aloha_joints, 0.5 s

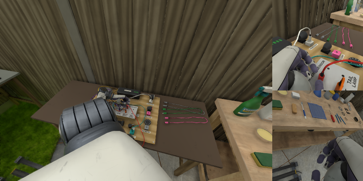R joints -46 70 67 124 79 -79 16, 392 -471 1203, 0 0 -100, 100 0 0, 6, tips 18 32 106, 18 62 108, 7 44 74, -10 40 66, -22 39 59. L joints -4 32 59 50 81 -97 -55, 305 564 872, 15 -72 -68, -98 -6 -16, 7, tips 18 -31 106, 18 -63 107, 6 -44 72, -10 -40 65, -21 -39 59. Torso joints 843. Base. Head 58 43. Camera 93 70 1559, 38 62 -69, 85 -52 0
[-0.070, 0.564, 1.034, 0.873, 1.414, -1.691, -0.955, 0.08, 0.018, -0.031, 0.106, 0.018, -0.063, 0.107, 0.006, -0.044, 0.072, -0.010, -0.040, 0.065, -0.021, -0.039, 0.059, -0.796, 1.215, 1.178, 2.170, 1.376, -1.378, 0.271, 0.07, 0.018, 0.032, 0.106, 0.018, 0.062, 0.108, 0.007, 0.044, 0.074, -0.010, 0.040, 0.066, -0.022, 0.039, 0.059, 0.843, 0.000, 0.000, 0.000, 1.020, 0.759]

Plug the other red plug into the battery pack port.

[-0.172, 0.562, 1.168, 1.166, 1.478, -1.763, -0.673, 0.08, 0.017, -0.031, 0.106, 0.018, -0.063, 0.107, 0.006, -0.043, 0.074, -0.010, -0.040, 0.067, -0.021, -0.039, 0.059, -0.796, 1.213, 1.178, 2.169, 1.376, -1.378, 0.269, 0.07, 0.018, 0.031, 0.106, 0.018, 0.062, 0.107, 0.007, 0.044, 0.074, -0.010, 0.040, 0.066, -0.022, 0.039, 0.059, 0.843, 0.000, 0.000, 0.000, 1.018, 0.759]
